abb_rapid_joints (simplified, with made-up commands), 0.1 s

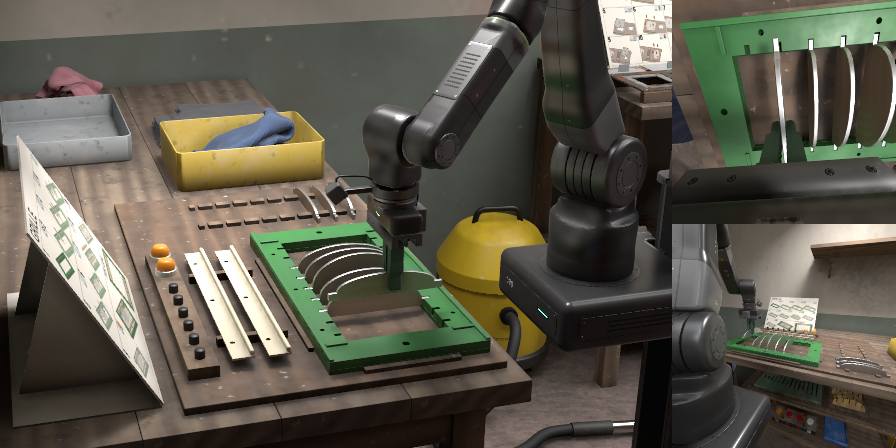R joints -27 30 100 0 49 26, 459 129 949, 0 0 -100, 1 -100 0, 5. Torso joints 469. Base. Camera 968 1551 1625, -26 -89 -36, -96 28 0
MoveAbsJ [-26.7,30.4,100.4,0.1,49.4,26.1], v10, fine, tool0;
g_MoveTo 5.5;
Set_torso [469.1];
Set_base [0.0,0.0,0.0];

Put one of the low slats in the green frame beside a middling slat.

MoveAbsJ [-26.6,32.8,101.3,0.2,46.0,26.0], v150, fine, tool0;
g_MoveTo 0.3;
Set_base [0.2,-0.1,0.0];
